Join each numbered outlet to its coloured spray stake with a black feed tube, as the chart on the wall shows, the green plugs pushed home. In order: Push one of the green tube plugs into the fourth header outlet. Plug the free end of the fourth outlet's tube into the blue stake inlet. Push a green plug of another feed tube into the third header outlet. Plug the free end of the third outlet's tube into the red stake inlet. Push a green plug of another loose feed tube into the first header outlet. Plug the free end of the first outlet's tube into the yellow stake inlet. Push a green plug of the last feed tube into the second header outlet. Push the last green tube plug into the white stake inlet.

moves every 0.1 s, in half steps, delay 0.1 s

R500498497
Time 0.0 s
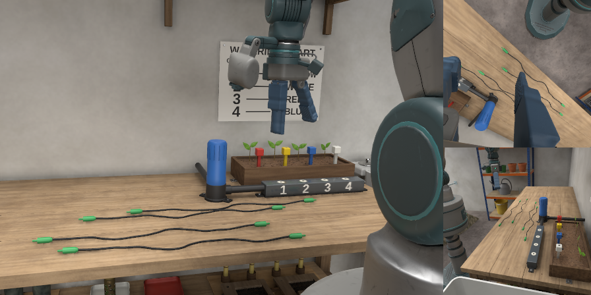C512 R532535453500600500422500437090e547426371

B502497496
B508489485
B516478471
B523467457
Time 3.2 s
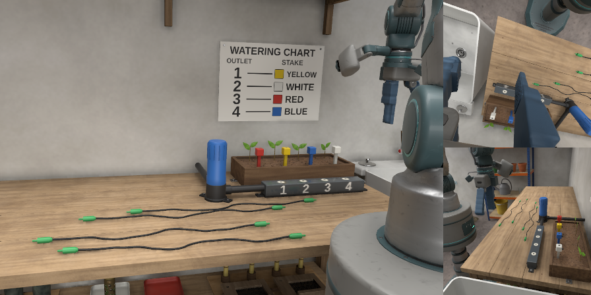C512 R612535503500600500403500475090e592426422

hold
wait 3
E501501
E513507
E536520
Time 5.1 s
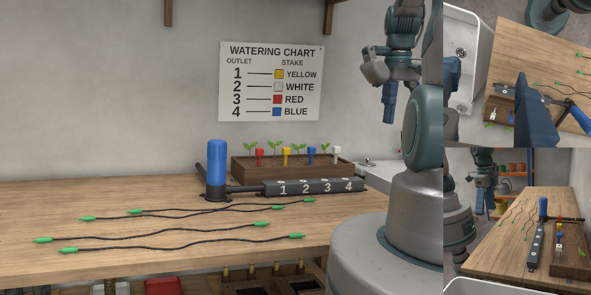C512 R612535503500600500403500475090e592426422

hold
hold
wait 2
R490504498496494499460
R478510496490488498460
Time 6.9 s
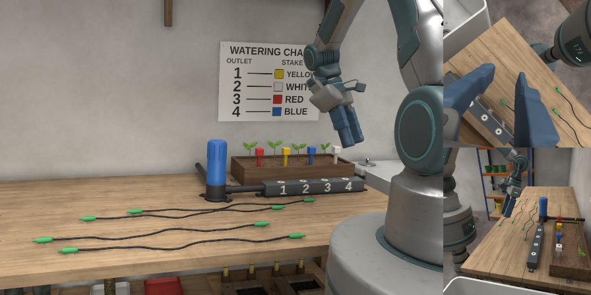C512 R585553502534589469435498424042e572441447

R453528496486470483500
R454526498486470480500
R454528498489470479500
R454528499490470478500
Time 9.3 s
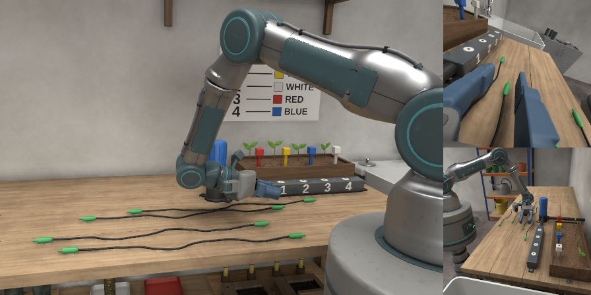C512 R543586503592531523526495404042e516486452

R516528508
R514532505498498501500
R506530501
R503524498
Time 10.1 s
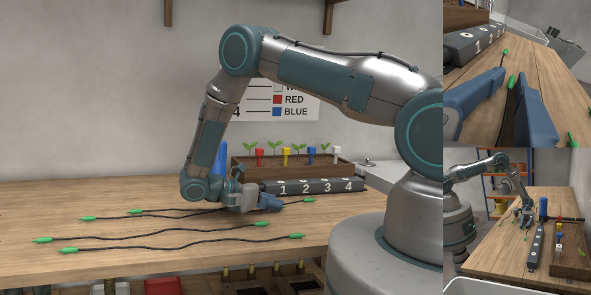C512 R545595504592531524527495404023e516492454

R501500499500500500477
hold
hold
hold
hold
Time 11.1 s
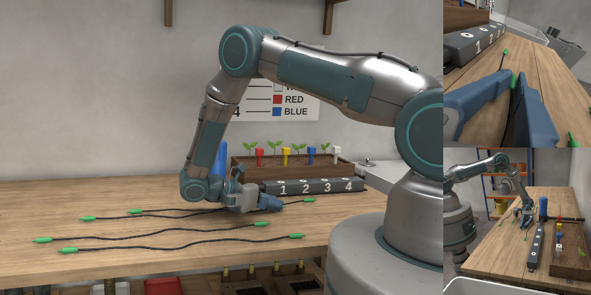C512 R545594504592531524527495404011e516491454

R522446491498510515500
R538444485494516523500
R556452480494520529500
R570466477495522531500
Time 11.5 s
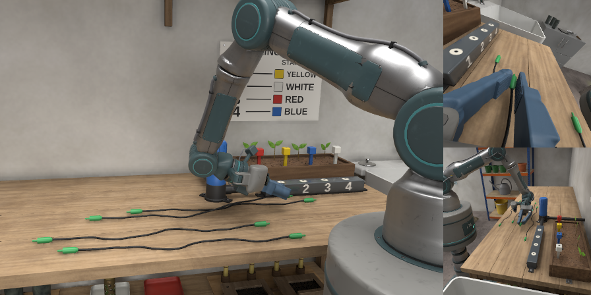C512 R552584502588546514518495402011e526473453

R578480476496522530500
R581490476498522531500
R581494473498522530500
R580494475500522532500
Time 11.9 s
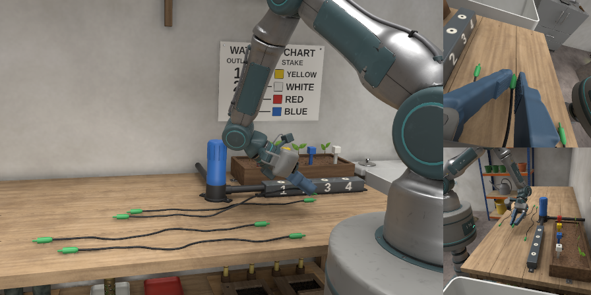C512 R568581496576565499503496400011e542458453

R581492475501520532500
R581492475503520532500
R580494478502520530500
R579494482503522530500
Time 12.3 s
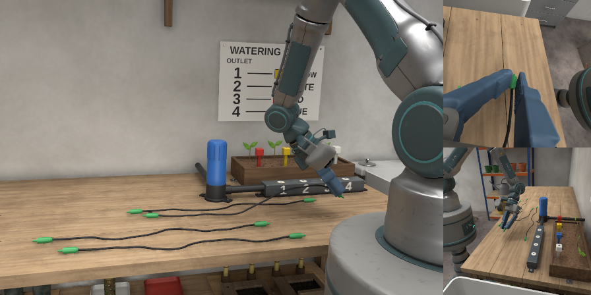C512 R585580491558581490489496401011e561447451

R580494493506522530500
R580494508508520531500
R574494526508520531500
R566496541508520529500
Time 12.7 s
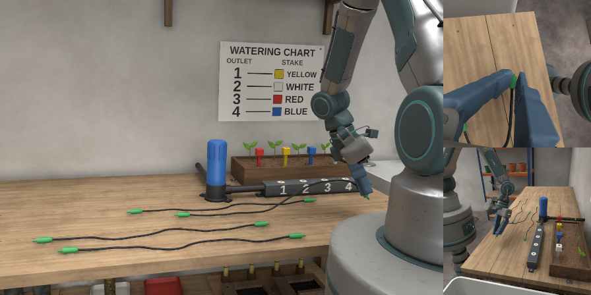C512 R602580493536592487474496404011e580442448

R557498556511520528500
R548498565512520528500
R541496571513520527500
R536496572514522527500
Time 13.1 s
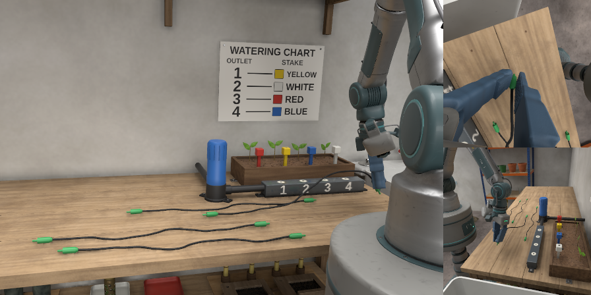C512 R613580507514599490460497408011e593445451

R528492575516522528500
R516486579518520527500
R490478578519520526500
R466472573518520527500
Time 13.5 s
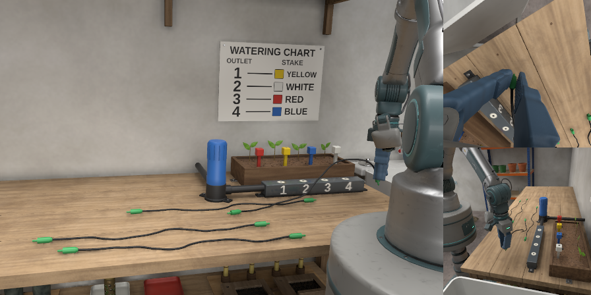C512 R616578524494600501447497415011e601450454

R453474572519520526500
R453482573520520525500
R460494567520518523500
R470500558518516519500
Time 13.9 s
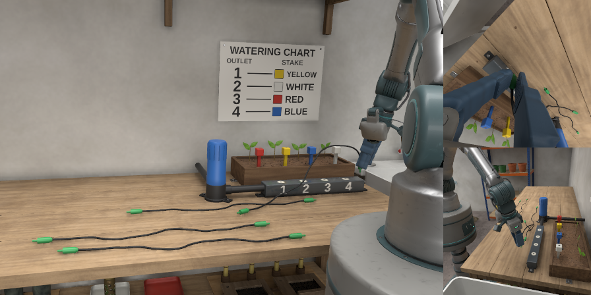C512 R609574538479597514437498423011e602453456

R478502545512510511500
R484502533505506506500
R491502517503502503500
hold
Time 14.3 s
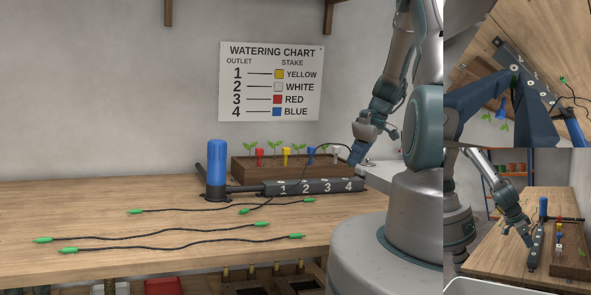C512 R605575548473594522432498427011e603457460

hold
hold
hold
R496498498
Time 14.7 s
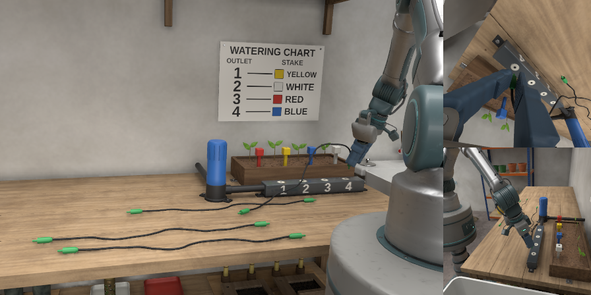C512 R605575548473594522432498427011e603457460

R494496497
hold
hold
R497496497
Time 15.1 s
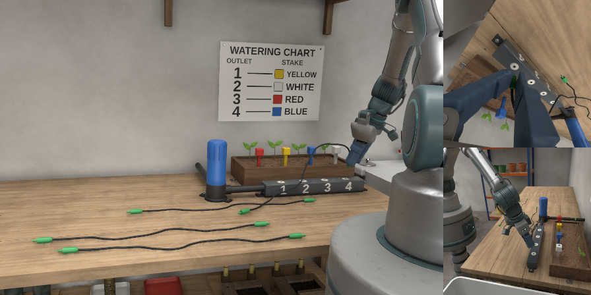C512 R604575548473594522432498427011e602457460

hold
hold
hold
hold
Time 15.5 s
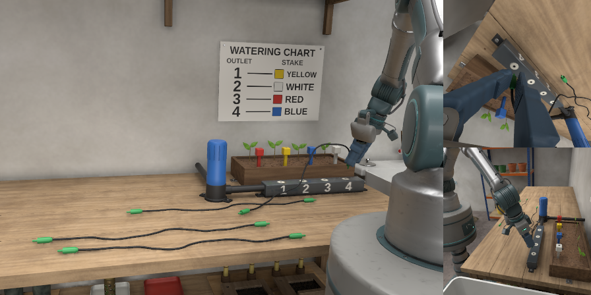C512 R604575548473594522432498427011e602457460

R501524499
R504548502
R500544503
R494520503
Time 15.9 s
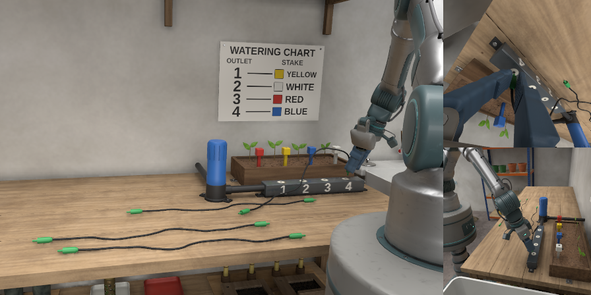C512 R605583548473594522432497427011e603462463

R490506501
R492504500
R497506500
R499508499
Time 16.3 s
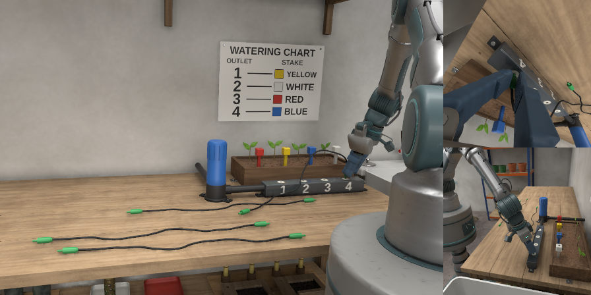C512 R604584549473594522432498427011e603463464

hold
R499504499
hold
hold
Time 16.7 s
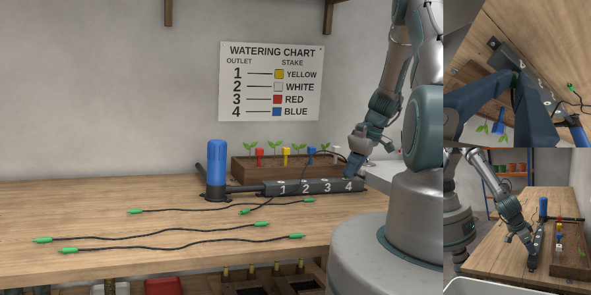C512 R604585549473594522432498427011e603463464

R499506499
R500510497
R499514496
R499518496
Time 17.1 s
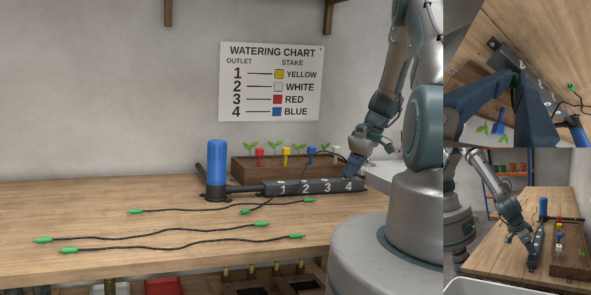C512 R604586549473593523432498427011e603464464

R499518496
R499520496
hold
R499512496
R499506496
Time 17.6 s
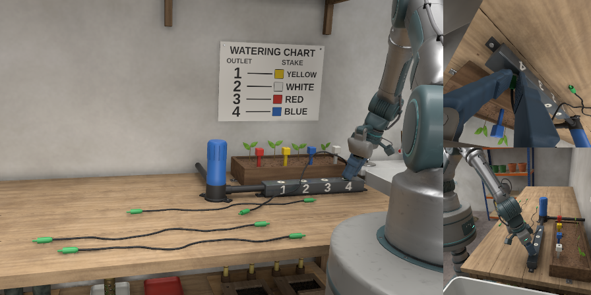C512 R604587549473593523432498427011e603464465

R500500497
R500498497
hold
hold
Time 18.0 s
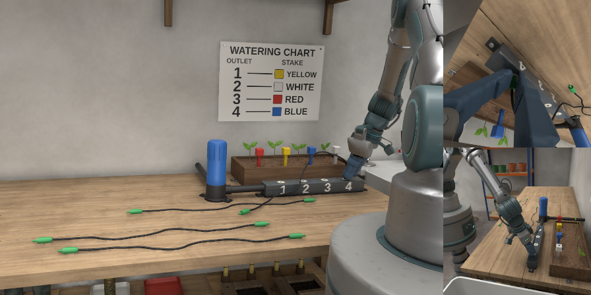C512 R603587549473594522432498427011e603464465

R500498497501500499512
hold
hold
hold
R502486493
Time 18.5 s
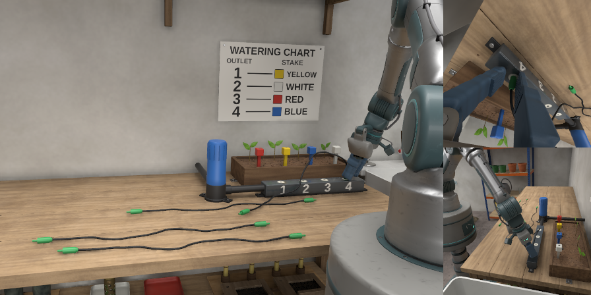C512 R604587549473594523432498427023e603464465

R505468485
R504454475497506497500
R498448466490514493500
R486450460485520487500
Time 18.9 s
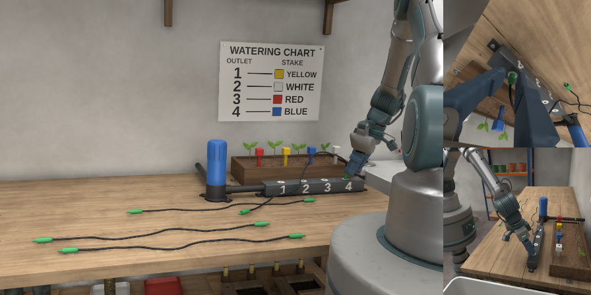C512 R605580545475594522429498429023e602457460

R476456458481524485500
R469462457479528484519
R464468456477530484500
R458472455476528485500
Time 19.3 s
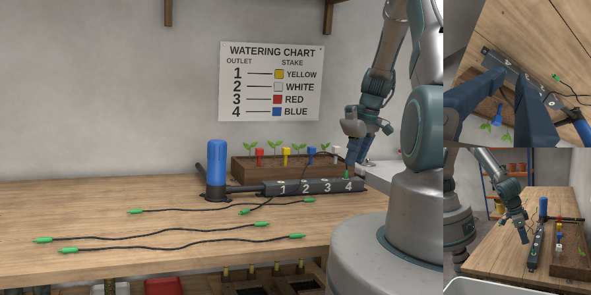C512 R601572538487598514419498441023e596450455

R454474457475528487500
R454478456475528488500
R452480458474528489500
R448484458475528493500
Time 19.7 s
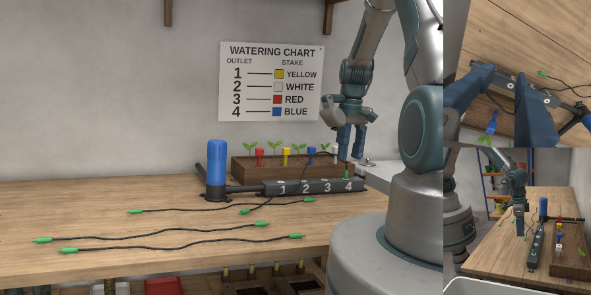C512 R590567528499600496407498463042e585447453

R445486458474528495500
R445490460475528494500
R443494463472528495500
R442500464472528498500
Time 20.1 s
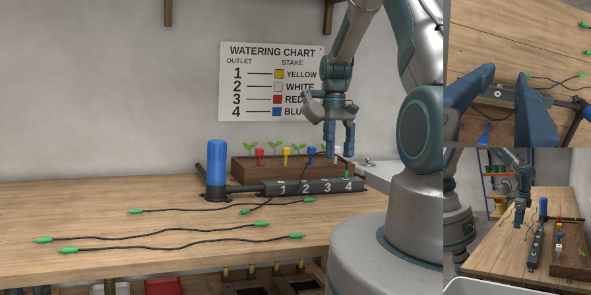C512 R579565520501598478401497484042e579449456

R440504465474528500500
R441506469474528502500
R437506470474528503500
R438510471472528504500
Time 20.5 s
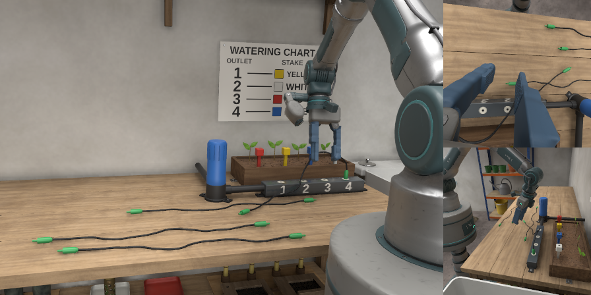C512 R566566513495591460400497505042e575455461

R438510472472528506500
R439512475475528507500
R439510474475528508500
R439510474476530511500
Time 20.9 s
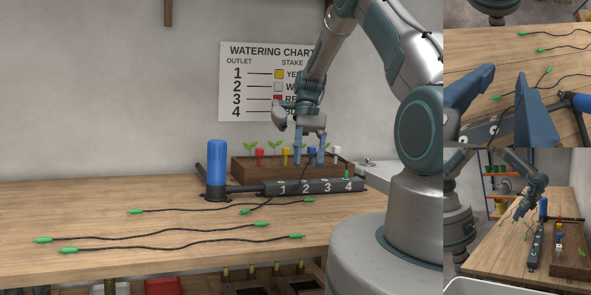C512 R553568508482582445404497527042e573463466

R437510476476530513500
R439510474477528514500
R437510475477528513500
R438508476478528516500
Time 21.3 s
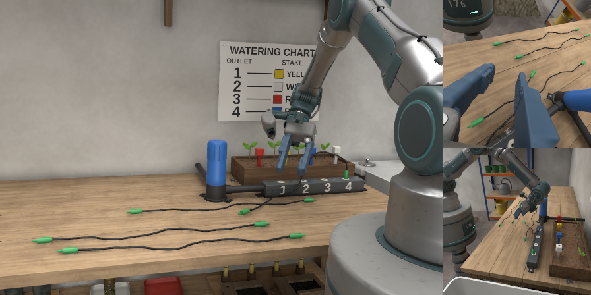C512 R540571503463569438412496547042e572468469

R438510477479530517500
R439512478480530518500
R438514478481530518500
R442520480481528519500
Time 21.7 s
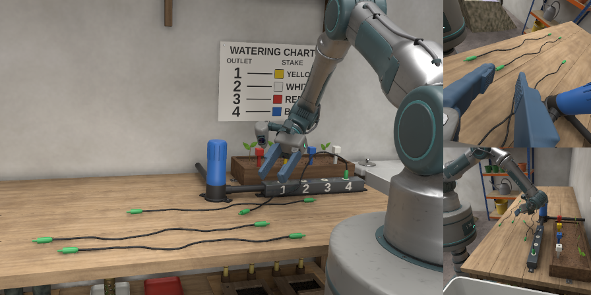C512 R526574499443554438424495565042e571473472

R446526481483528521500
R455532486485528521500
R469536490488526518500
R481536493492518513500
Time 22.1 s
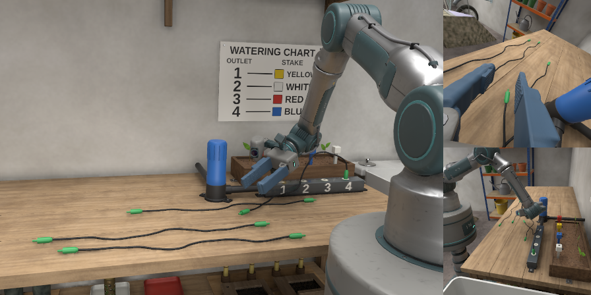C512 R516580496425537445440495580042e571481475

R491532496496510509500
R496522497498506505500
R501510497
hold
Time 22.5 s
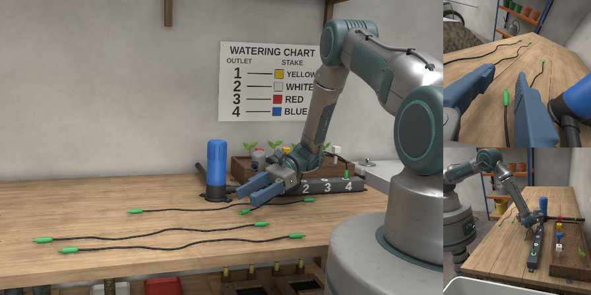C512 R514586495419531450446495584042e572486477

R500498498
hold
hold
R502498498
R503498497
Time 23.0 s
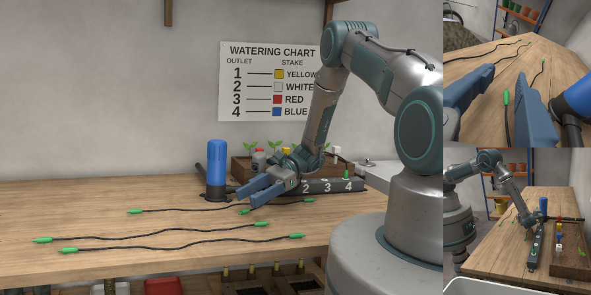C512 R514586495419531450446495584042e572486477

hold
hold
hold
R503510505500502500484
R505522511500504498500
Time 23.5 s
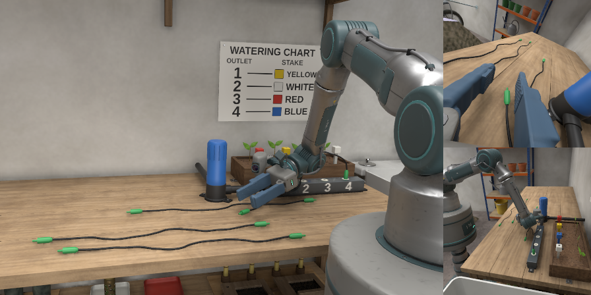C512 R514586495419531450446495584042e572487478

R504530509
R501528502
R499524496
R499516498
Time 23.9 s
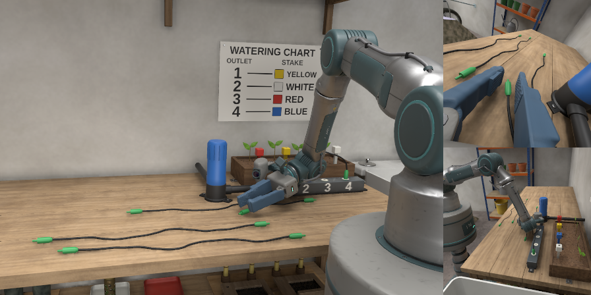C512 R515592497419531451447495585026e573491479

R501508497
hold
hold
R499498498502500499474
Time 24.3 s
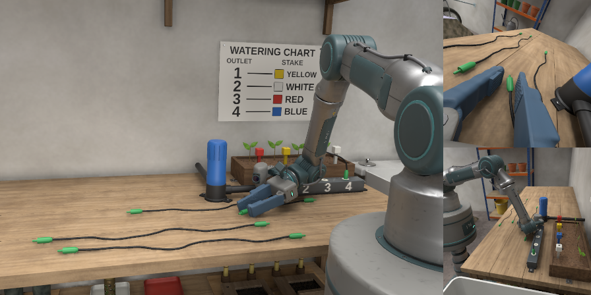C512 R515595497418531451447495585026e573493480

hold
hold
hold
hold
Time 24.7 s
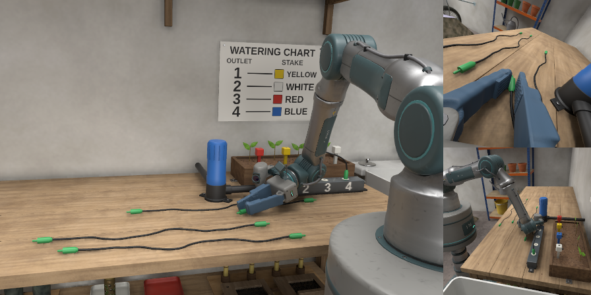C512 R515595497419532451447495585011e573493480

hold
R499478498501500497500
R502458499504498494500
R508440507510496484500
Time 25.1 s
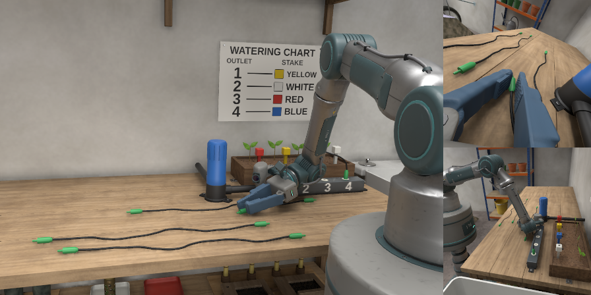C512 R515593497419532452447495585011e572492479

R516432516516494475500
R524432529523494470500
R535438541523494468500
R543448553523492469500
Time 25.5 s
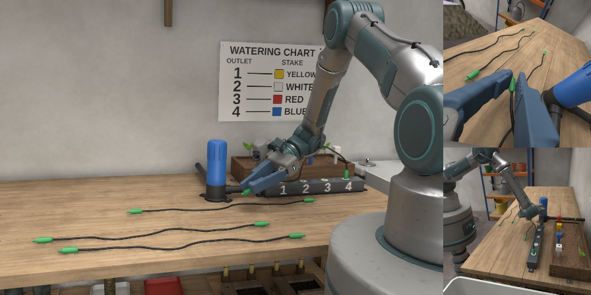C512 R519579502428553455443494582010e572470470

R549458561524492470500
R552464564523494470500
R555468564525494468500
R554468565526492470500
